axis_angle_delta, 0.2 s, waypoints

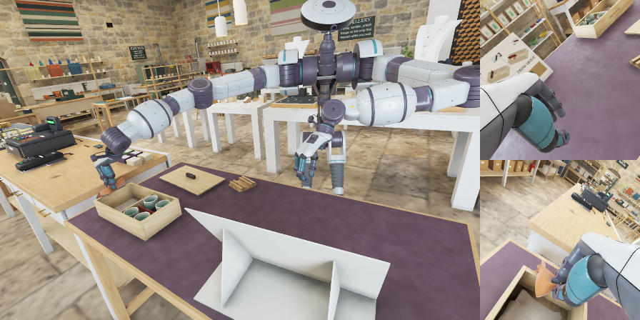R 685 -944 959, -1 -5 -100, -36 -93 5, 0, tips 19 42 154, 30 61 154, 7 65 155. L 589 -98 973, 0 -1 -100, -77 64 0, 26, tips 21 -35 153, 30 -81 155, 6 -81 154. Base. Camera 1463 -105 1421, -88 -26 -39, -24 97 -11

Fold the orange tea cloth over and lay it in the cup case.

right position: 1.0 2.8 -1.6; rotation: 0.95 -0.31 0.00 5.2; thumb: 0.5 3.0 -1.1; index: -0.2 -1.8 -0.9; middle: -0.1 -1.0 -0.5
left position: 0.0 0.0 -0.1; rotation: 0.14 0.99 -0.02 0.1; gripper: 2.6; thumb: 0.0 0.0 -0.1; index: 0.0 0.0 0.0; middle: 0.0 -0.1 0.0
base: 0.0 0.0 0.0
